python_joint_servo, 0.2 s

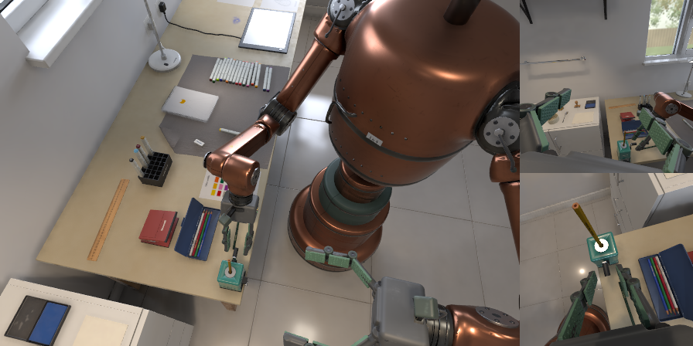R joints 36 5 -14 89 -156 92 164, 615 29 126, 32 32 -89, 71 -71 0, 45. L joints 25 61 3 102 -72 49 -55, 615 255 514, 64 -75 -18, -76 -57 -32, 138. Torso joints 442. Camera 708 289 1027, -28 -42 -87, -83 55 0
right.servo_j([0.626, 0.094, -0.242, 1.556, -2.720, 1.606, 2.863])
right.gripper.move(0.045)
left.servo_j([0.434, 1.057, 0.047, 1.789, -1.249, 0.860, -0.961])
left.gripper.move(0.138)
torso.move(0.442)

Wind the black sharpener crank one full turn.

right.servo_j([0.618, 0.126, -0.224, 1.671, -2.687, 1.706, 2.889])
